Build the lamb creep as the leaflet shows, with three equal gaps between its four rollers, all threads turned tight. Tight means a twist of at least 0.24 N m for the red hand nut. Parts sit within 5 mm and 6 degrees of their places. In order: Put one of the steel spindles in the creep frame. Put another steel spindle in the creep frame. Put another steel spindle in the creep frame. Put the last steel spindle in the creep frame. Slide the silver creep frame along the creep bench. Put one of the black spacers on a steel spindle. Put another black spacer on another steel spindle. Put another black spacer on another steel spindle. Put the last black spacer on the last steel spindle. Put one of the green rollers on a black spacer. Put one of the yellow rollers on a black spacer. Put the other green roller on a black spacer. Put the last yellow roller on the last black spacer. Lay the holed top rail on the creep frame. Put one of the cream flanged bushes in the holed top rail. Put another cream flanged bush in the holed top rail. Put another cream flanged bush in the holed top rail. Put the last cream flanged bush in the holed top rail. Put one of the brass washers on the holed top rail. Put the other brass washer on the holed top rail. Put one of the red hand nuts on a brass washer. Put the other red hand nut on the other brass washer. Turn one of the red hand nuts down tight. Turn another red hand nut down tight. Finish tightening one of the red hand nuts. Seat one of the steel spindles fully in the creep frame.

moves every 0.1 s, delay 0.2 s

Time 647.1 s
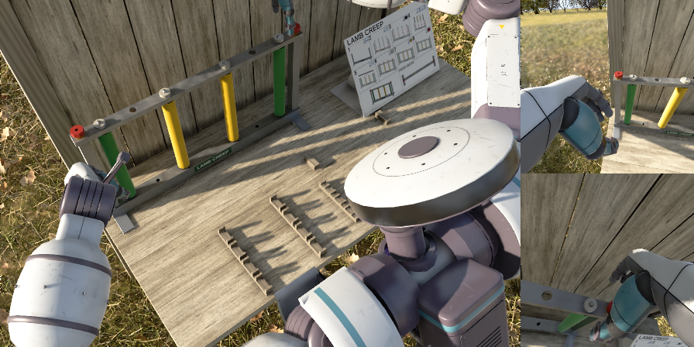C553 R512718556500600501466499594061t521504653i521616655m508554593e630667489 L413723408524588541586500450042t521473653i534411655m509411654e419700258

R499505500t501510492i500490498
R499504500t501511485i500490493
R500505500t502510482i501491488
R500504501t502507487i503491484
R500505501t501507494i503491487
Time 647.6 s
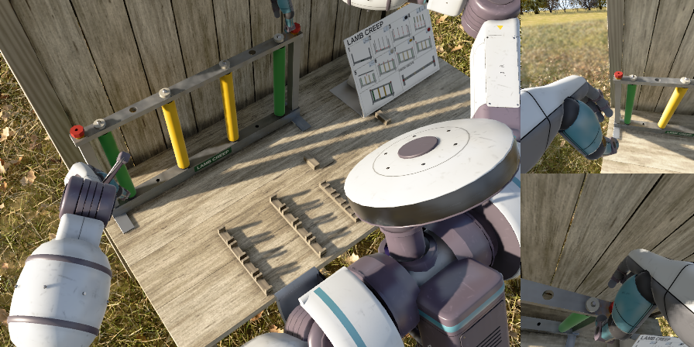C553 R512721556500600501466499594033t523523637i522597646m508554593e630668489 L413723408524588541586500450042t521473653i534411655m509411654e419700258

R499504500t500508498i502491492
R499504500t500510499i502491497
R499504500t500507500i501490500
R499504500i501490500
R499504500t500504500i501490500e498498500
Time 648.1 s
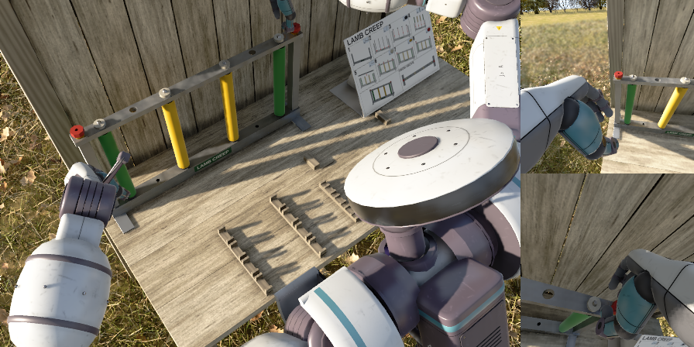C553 R511723556500600501466499594014t524534633i526583635m508554593e629669489 L413723408524588541586500450042t521473653i534411655m509411654e419700258

R499504500t500506500i500495500
R499504500t500507499i500496500
R500505500t501500498i501495498m500500499 L500501500
R500504501t500496500i500499500m501500500
R499504501t500498500m500500501
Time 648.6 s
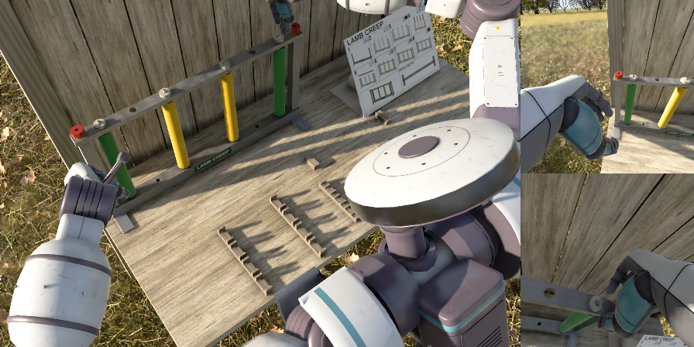C553 R511725556500600501466499594004t524539632i527573634m508554592e629669489 L412723408524588541586500450042t521473653i534411655m509411654e419700258

R499504501t500503501m500500501
R499505500t500505500
R500504500t500506498i501494498m500500498
R500504500t501512494i502487494m500499496
R500504501t499500500i500499500m500501500
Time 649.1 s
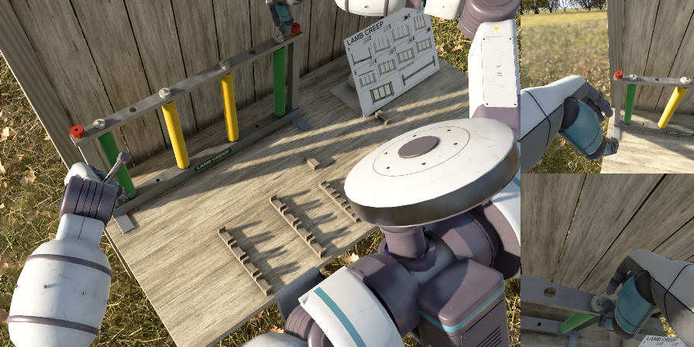C553 R510727557500600501466499594002t524542633i527574635m509554593e629670490 L412723408524588541586500450042t521473653i534411655m509411654e419700258

R499505500t500498502i499505502m500500502
R499505500
R499504500m500500501
R499504501
R499504500i500501500
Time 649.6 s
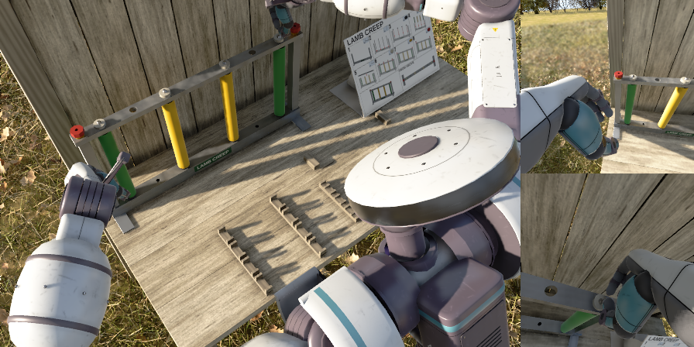C553 R510730557500600501466499594000t524543633i527573635m509554593e628671490 L412723408524588541586500450042t521473653i534411655m509411654e419700258

R499504500
hold
R500501500
R500501500
hold
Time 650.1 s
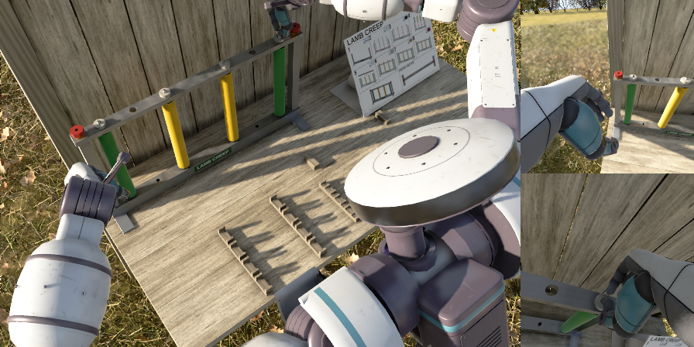C553 R510731557500600501466499594001t524543633i527574635m509554593e628672490 L413723408524588541586500450042t521473653i534411655m509411654e419700258

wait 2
R500502500
R499504500
R499505500
R499505501
R500505501e499499500
